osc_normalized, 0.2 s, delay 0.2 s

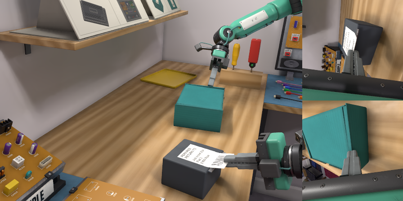R 531 -309 90, 14 58 -81, 4 -82 -58, 0. L 464 260 87, 89 -31 -34, -33 11 -94, 1. Base. Camera 525 917 468, 18 -92 -36, -98 -21 5

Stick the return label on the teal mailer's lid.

[0.002, -0.001, -0.002, 0.000, 0.000, 0.000, 1.00, -0.044, 0.021, 0.125, -0.003, -0.002, -0.001, 1.00, 0.000, 0.000, 0.000]
